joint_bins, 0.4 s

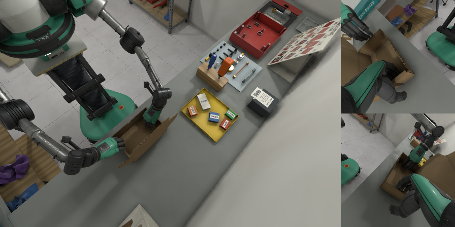R joints 53 10 -29 56 62 -90 -73, 561 -83 911, 0 -4 -100, -6 100 -4, 53, tips 15 13 124, 21 80 125, 4 81 125, -12 81 122, -27 83 110. L joints 50 22 -38 59 63 -85 -72, 547 177 849, 0 24 -97, -1 97 24, 53, tips 15 -12 125, 21 -81 126, 4 -81 125, -13 -81 122, -28 -83 109. Torso joints 323. Base. Camera 813 1 1673, -24 30 -92, 68 73 6

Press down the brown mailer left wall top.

128 128 128 128 128 128 128 146 128 128 128 128 128 128 128 128 128 128 128 128 128 128 128 128 130 132 133 132 125 131 141 128 128 128 128 128 128 128 128 128 128 128 128 128 128 128 128 128 128 128
